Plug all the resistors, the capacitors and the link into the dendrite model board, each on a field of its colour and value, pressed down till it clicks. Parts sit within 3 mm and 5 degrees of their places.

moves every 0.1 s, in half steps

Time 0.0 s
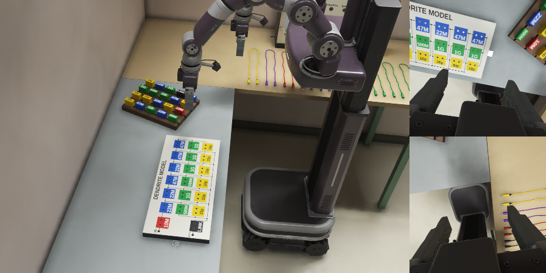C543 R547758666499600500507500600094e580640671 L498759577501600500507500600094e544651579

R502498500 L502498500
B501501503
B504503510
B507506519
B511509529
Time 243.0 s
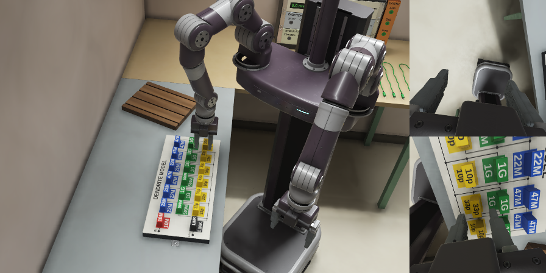C543 R510798557500600500400500510038e498673547 L568761434501600501420500561094e592653474

R467408489
R450418482
R440430479
R440446479
R444458481
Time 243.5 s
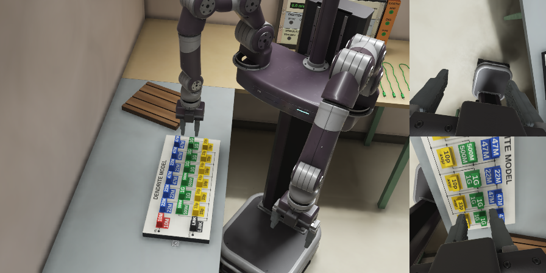C543 R495776552500600500400500510038e501651555 L568761434501600501420500561094e592653474

R459472486
R475484490e505492510 Le500500500
R488492495498500500500
hold
hold
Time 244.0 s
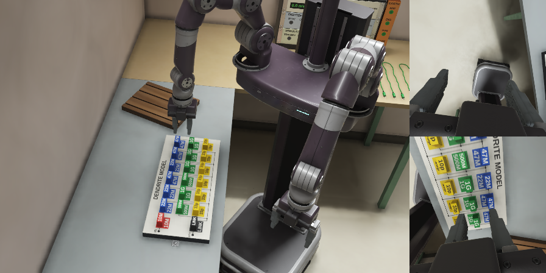C543 R490773550500600499400500510038e502648557 L568761434500600501420500561094e592653474

hold
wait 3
R500500502
hold
hold
hold
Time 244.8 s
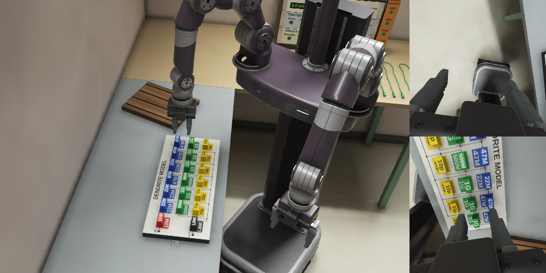C543 R490774550500600499400500510038e502648557 L568761434501600501420500561094e592653474

hold
hold
hold
hold
hold
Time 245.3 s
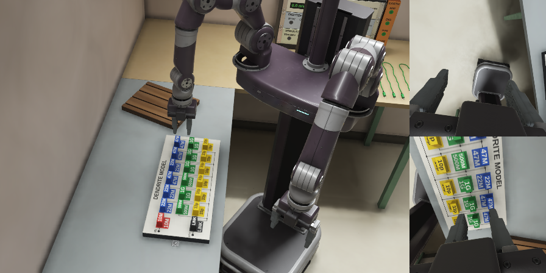C543 R490774550500600499400500510038e502648557 L568761434501600501420500561094e592653474

done
